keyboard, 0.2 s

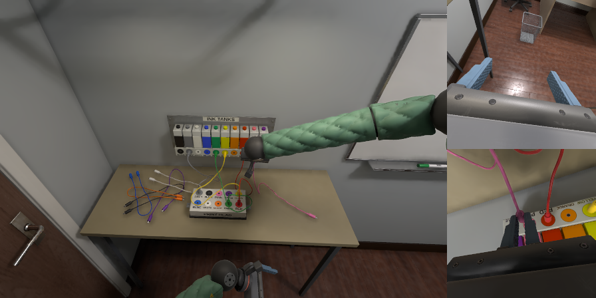R 134 649 683, 10 81 58, -99 1 15, 12. L 182 861 248, 86 50 -4, -4 0 -100, 99. Base. Camera 1674, 0 65 76, 100 0 0

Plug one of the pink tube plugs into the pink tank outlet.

R> a1 f4 w7 q4 x12
